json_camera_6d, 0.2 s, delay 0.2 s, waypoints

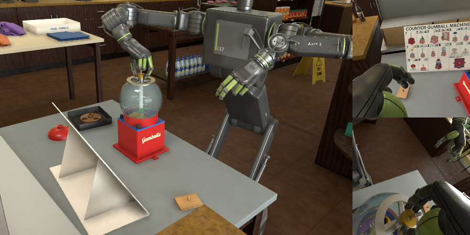R -137 -169 1245, -4 90 43, 95 17 -27, 25, tips 14 27 124, 23 67 125, 6 67 126, -10 40 66, -21 39 59. L 173 -90 1100, -44 63 64, 60 -32 73, 70, tips 15 -5 125, 24 -89 125, 6 -89 125, -10 -41 66, -21 -39 60. Base. Camera 722, 5 -90 -43
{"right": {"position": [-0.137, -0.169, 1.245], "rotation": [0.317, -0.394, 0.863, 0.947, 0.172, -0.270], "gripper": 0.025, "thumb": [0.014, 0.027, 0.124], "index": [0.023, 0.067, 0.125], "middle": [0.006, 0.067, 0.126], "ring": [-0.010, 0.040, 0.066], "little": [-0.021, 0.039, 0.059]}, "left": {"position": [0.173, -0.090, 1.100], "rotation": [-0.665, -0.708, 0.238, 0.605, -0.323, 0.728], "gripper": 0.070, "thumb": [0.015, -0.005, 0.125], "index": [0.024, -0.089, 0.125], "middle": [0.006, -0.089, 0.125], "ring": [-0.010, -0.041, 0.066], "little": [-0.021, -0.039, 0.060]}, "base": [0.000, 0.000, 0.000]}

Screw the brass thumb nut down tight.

{"right": {"position": [-0.138, -0.169, 1.245], "rotation": [0.695, -0.278, 0.663, 0.718, 0.325, -0.616], "gripper": 0.008, "thumb": [0.017, 0.048, 0.118], "index": [0.022, 0.057, 0.123], "middle": [0.006, 0.056, 0.121], "ring": [-0.010, 0.040, 0.061], "little": [-0.021, 0.039, 0.056]}, "left": {"position": [0.173, -0.090, 1.100], "rotation": [-0.665, -0.708, 0.239, 0.604, -0.322, 0.729], "gripper": 0.069, "thumb": [0.015, -0.005, 0.125], "index": [0.023, -0.088, 0.125], "middle": [0.006, -0.090, 0.125], "ring": [-0.010, -0.041, 0.066], "little": [-0.022, -0.039, 0.060]}, "base": [0.000, 0.000, 0.000]}
